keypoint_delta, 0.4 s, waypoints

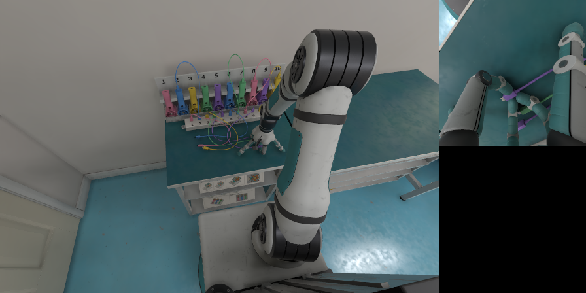R 199 758 510, 0 100 0, -9 0 100, 13, tips 0 -14 132, 110 -36 132, 8 12 132, -9 12 132, -109 -35 133. Base. Head -10 56. Camera 756, 0 83 56, 100 0 0

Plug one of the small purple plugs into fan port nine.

R500493500498501512500501487t500504497i493502505m498497498r502497498l508502506 B500500500
